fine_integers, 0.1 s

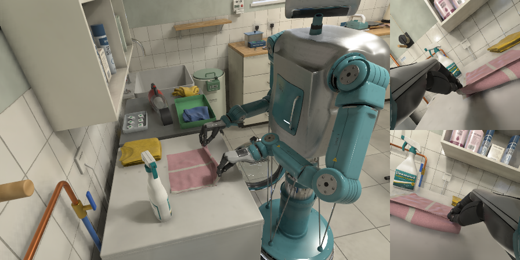R 449 -119 896, 53 39 -75, 85 -15 51, 0, tips 13 46 123, 22 47 125, 3 50 127. L 428 97 906, 58 -8 -81, -81 -18 -56, 0, tips 11 -52 121, 21 -45 124, 2 -53 128. Base. Camera 584 782 1555, -9 -84 -53, -98 17 -10
44927,-11901,89644,20600,19859,10650,0,1256,4625,12326,2193,4736,12471,330,5009,12735,42807,9732,90630,-20588,17612,-7418,0,1119,-5224,12147,2124,-4510,12385,210,-5285,12753,0,0,0

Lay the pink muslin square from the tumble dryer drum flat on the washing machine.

44094,-11953,89155,20418,19788,10722,0,1903,7494,10793,1829,2718,11356,498,3539,11823,41870,9713,89939,-20545,17567,-7520,0,1851,-7593,10819,1806,-2672,11376,533,-3653,11839,1,0,0
